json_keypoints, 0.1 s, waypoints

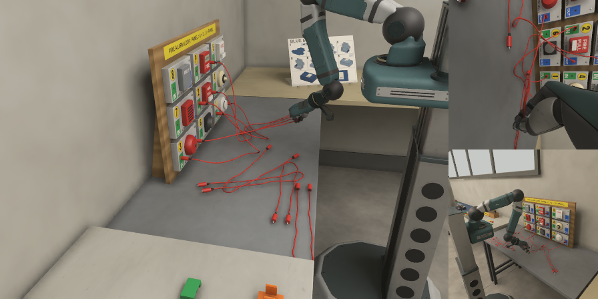R 394 -170 870, 18 -63 -76, 95 30 -2, 0, tips 14 40 125, 17 49 125, 6 45 63. Base. Camera 155 1236 1442, 34 -83 -45, -93 -36 -4
{"arm": {"points": [372.3, -95.0, 960.6, 384.0, -173.2, 869.8, 403.1, -167.2, 869.3], "thumb": [14.1, 40.0, 125.1], "index": [17.3, 49.4, 125.1], "middle": [6.0, 44.7, 62.6]}, "base": [0.0, 0.0, 0.000]}

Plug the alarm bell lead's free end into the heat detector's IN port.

{"arm": {"points": [365.7, -151.6, 953.5, 363.6, -227.6, 860.1, 383.4, -224.9, 859.6], "thumb": [16.4, 50.9, 121.1], "index": [19.1, 39.3, 120.9], "middle": [6.0, 44.7, 63.5]}, "base": [-0.4, 0.0, 0.000]}
